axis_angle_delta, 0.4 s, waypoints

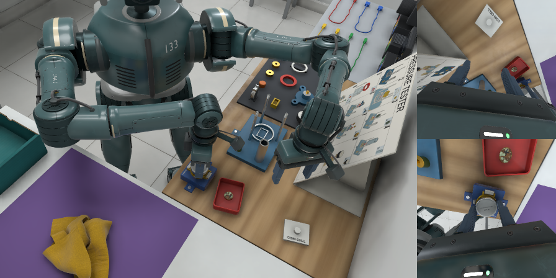R 377 91 53, 1 -1 -100, 95 -31 1, 46. L 499 280 135, 0 0 -100, 0 -100 0, 70. Base. Camera 857 -72 804, -59 21 -78, 24 97 8

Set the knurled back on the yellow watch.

right position: 0.0 0.0 -0.6; gripper: 3.7
left position: 0.0 0.0 0.0; rotation: 0.62 -0.15 0.77 0.1
base: 0.0 0.0 0.0
